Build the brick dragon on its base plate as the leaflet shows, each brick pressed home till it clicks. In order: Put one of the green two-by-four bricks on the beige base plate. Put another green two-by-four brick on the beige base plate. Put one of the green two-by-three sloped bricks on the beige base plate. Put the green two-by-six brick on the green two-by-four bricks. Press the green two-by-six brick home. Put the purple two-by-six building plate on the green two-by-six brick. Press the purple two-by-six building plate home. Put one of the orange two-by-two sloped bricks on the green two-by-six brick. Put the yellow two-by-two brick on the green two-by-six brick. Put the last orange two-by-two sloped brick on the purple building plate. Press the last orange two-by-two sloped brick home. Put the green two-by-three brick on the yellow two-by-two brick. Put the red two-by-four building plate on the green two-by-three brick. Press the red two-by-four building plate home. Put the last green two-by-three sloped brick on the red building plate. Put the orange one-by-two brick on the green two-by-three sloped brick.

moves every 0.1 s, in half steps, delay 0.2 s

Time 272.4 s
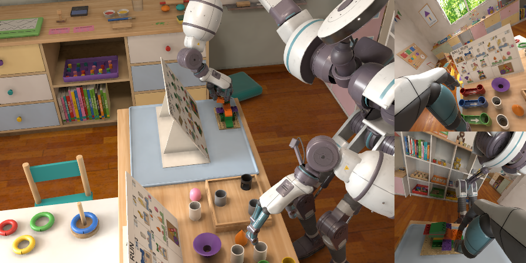C539 R520776652504598520598500478014t521535653i523581654m509556579e530636696 L546744451500600500586500552119t522514652i530370654m506370654e673719426

R525486544502466499500e527476503
R520496531502470499500e517498515
R514504518502478499500e507520529
R506510510502486499500e499522524
hold
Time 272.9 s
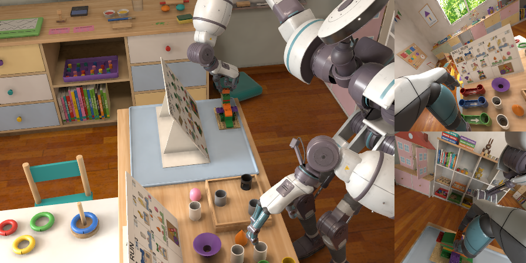C539 R526773663498598520600500508014t522534653i523581654m509556578e538634702 L546744451500600500586500552119t522514652i530370654m506370654e673719426

hold
R499500498
hold
hold
R499500496499500498500
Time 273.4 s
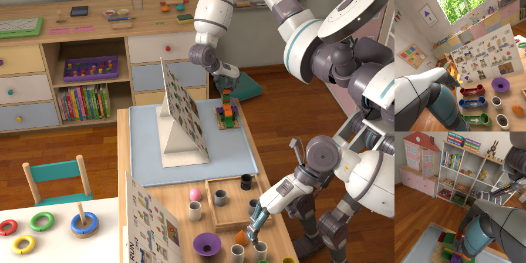C539 R526774664498598521599500512014t522534653i523581654m509556578e538637705 L546744451500600500586500552119t522514652i530370654m506370654e673719426

R500502494499502496500
R498504494
R499506498
R500506500
hold
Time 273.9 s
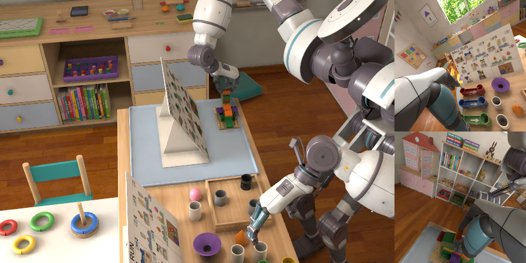C539 R526774663500598520599498511014t522534653i523581654m509556578e537638705 L546744451500600500586500552119t522514652i530370654m506370654e673719426

hold
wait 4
R501500502497500499500
hold
R500502500499500498500
R500506500
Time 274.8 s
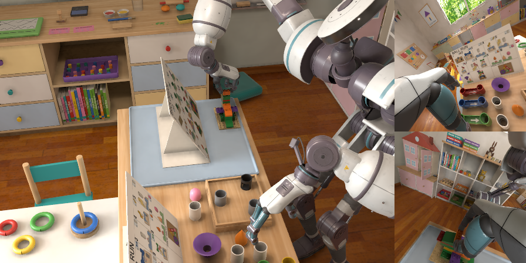C539 R526775663500598519599498511014t522534653i523581654m509556578e536638706 L546744451500600500586500552119t522514652i530370654m506370654e673719426

R500506500
R500506500
R500506500
R500506500
hold
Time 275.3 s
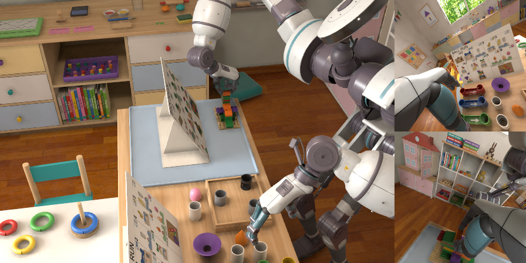C539 R526776663501598519599497511014t522534653i523581654m509556578e536639706 L546744451500600500586500552119t522514652i530370654m506370654e673719426

hold
hold
R500510500t503522494i503478493m500499501
R500516500t505534488i506467487
R500518500t505535487i506466486
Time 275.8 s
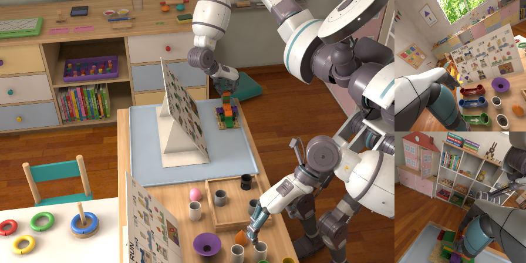C539 R526777663501598519599497511014t522534653i523581654m509556579e535640706 L546744451500600500586500552119t522514652i530370654m506370654e673719426

R500520500
R500520504t502535487i503466486m500501499
Ri501466486
hold
hold
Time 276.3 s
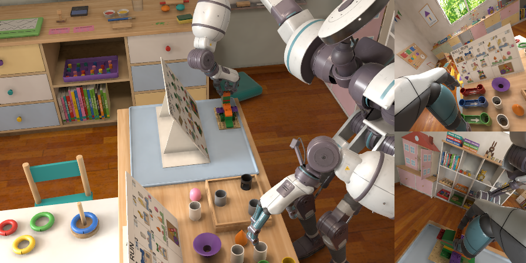C539 R526778663500598519599498511013t523535653i523580654m509556579e534641706 L546744451500600500586500552119t522514652i530370654m506370654e673719426

R500508500t502527491i505474491
R500506500t500509498i501491498
R500504500t499500500i500501500
R499502503t499500500
Rt500499500
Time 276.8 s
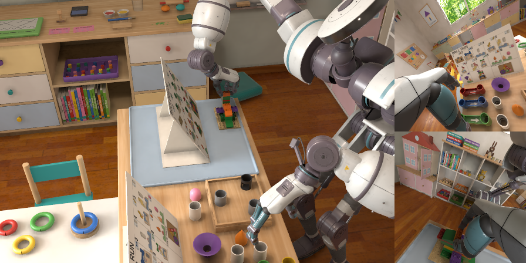C539 R526779663501598519599497511014t523534653i524581654m509556578e533641706 L546744451500600500586500552119t522514652i530370654m506370654e673719426

R500496500i500500499
R500484500t500497500i499502500
R501468502t500493500i499507500m500499504
R501448508t499489500i498513501m500498509
R500434517t499489500i499513500m500498509
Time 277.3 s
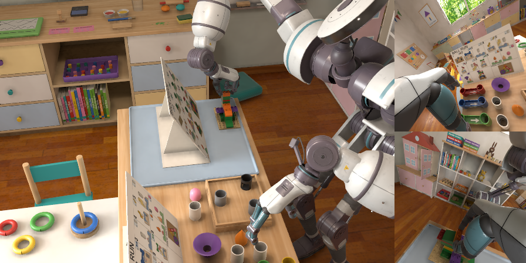C539 R526777663501598519599497511019t522531653i523584654m509556579e534640706 L546744451500600500586500552119t522514652i530370654m506370654e673719426

R497428536t499489500i499512500m500499509
R495428553t500490500i500510500m500500506
R496428557t500489500i500511500e586478535
R500428549t500491500e582506556
R500440539i500504500m500500501e567520556
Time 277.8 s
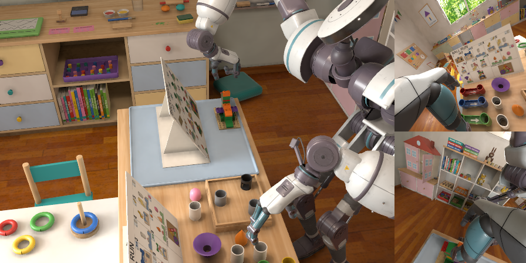C539 R525759672500598518599498511043t521515653i521603655m509554591e551630708 L546744451500600500586500552119t522514652i530370654m506370654e673719426

R497454531e544510530
R496474519e523500508
R497486508
hold
hold
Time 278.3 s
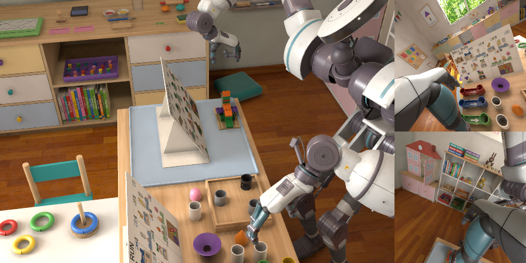C539 R525746680500598518599497511053t521508653i521608655m509554593e567631718 L546744451500600500586500552119t522514652i530370654m506370654e673719426

hold
R500500500
hold
hold
hold
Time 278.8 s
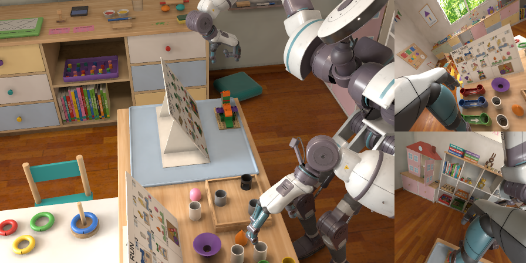C539 R525746680501598519599497512053t521508653i521608655m509554593e567630718 L546744451500600500586500552119t522514652i530370654m506370654e673719426

hold
hold
hold
hold
hold
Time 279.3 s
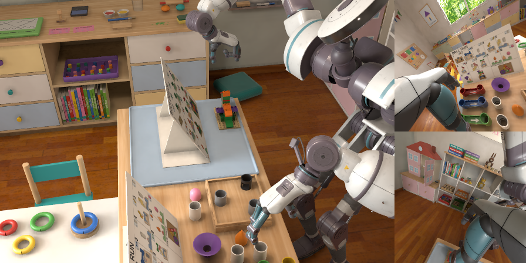C539 R524746680501598519599497512053t521508653i521608655m509554593e567630718 L546744451500600500586500552119t522514652i530370654m506370654e673719426

hold
hold
hold
hold
hold
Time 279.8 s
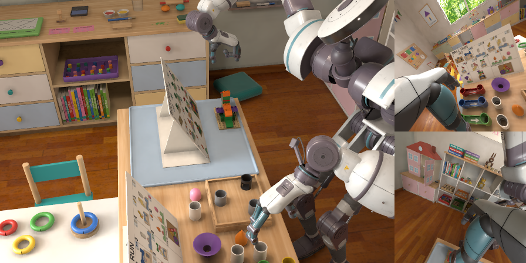C539 R524746680501598519599497512053t521508653i521608655m509554593e567630718 L546744451500600500586500552119t522514652i530370654m506370654e673719426

done
